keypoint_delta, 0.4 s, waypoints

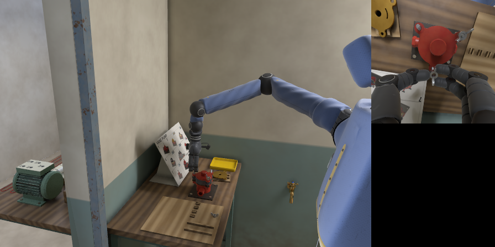R 59 753 1511, -1 100 -5, -16 -5 -99, 7, tips 0 -17 158, 15 13 161, -15 12 160. Base. Camera 882, 0 30 95, 100 -1 0

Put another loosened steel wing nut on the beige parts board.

R500495501499500492502500506t500502499i500497499m500499499 B500500500
